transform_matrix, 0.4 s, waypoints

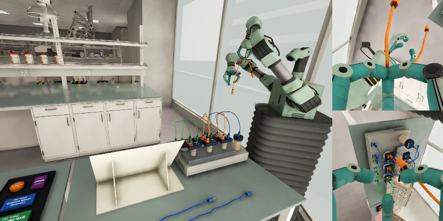R 397 -166 450, -4 54 -84, -7 84 54, 40, tips 0 -28 132, 24 14 133, -24 14 133. L 338 -135 644, 3 -42 -91, -7 91 -42, 1, tips 0 8 133, 7 -5 133, -8 -4 133. Base. Camera 570 1233 658, 23 -92 -33, -97 -26 4
right matrix: -0.997 -0.070 -0.041 0.397 -0.081 0.837 0.542 -0.166 -0.003 0.543 -0.839 0.450; gripper: 0.040; thumb: 0.000 -0.028 0.132; index: 0.024 0.014 0.133; middle: -0.024 0.014 0.133
left matrix: -0.997 -0.075 0.032 0.338 -0.081 0.906 -0.416 -0.135 0.002 -0.417 -0.909 0.644; gripper: 0.001; thumb: 0.000 0.008 0.133; index: 0.007 -0.005 0.133; middle: -0.008 -0.004 0.133
base: 0.000 0.000 0.000

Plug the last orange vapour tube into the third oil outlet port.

right matrix: -0.997 -0.070 -0.041 0.397 -0.082 0.838 0.540 -0.165 -0.003 0.542 -0.841 0.450
left matrix: -0.997 -0.075 0.031 0.338 -0.081 0.906 -0.416 -0.133 0.003 -0.417 -0.909 0.643; gripper: 0.012; thumb: 0.000 -0.009 0.118; index: -0.015 0.008 0.110; middle: 0.014 0.008 0.110
base: 0.000 0.000 -0.001
